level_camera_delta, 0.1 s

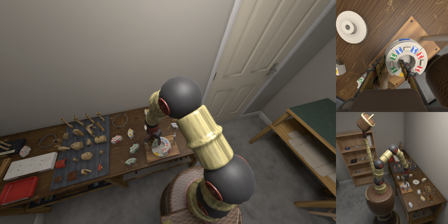R -89 858 381, 0 100 0, 87 -1 -49, 49. Base. Head -13 52. Camera 1762, 0 79 61, 100 0 0

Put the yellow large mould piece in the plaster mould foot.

R500487500501500500513 B500500500
